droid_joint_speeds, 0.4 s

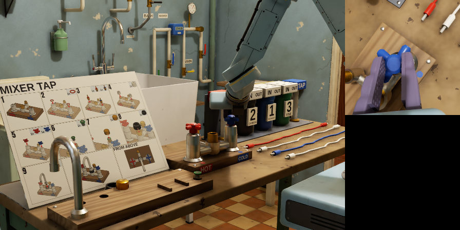R joints 21 35 30 131 -126 59 -48, 531 -83 112, 48 -52 -71, -73 -68 1, 21. Torso joints 535. Base. Camera -324 1041 399, 69 -69 -20, -71 -71 0

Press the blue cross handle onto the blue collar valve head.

[0.00, 0.00, 0.00, 0.00, 0.00, 0.00, 0.00, 0.56, 0.001, 0.000, 0.000, 0.000]
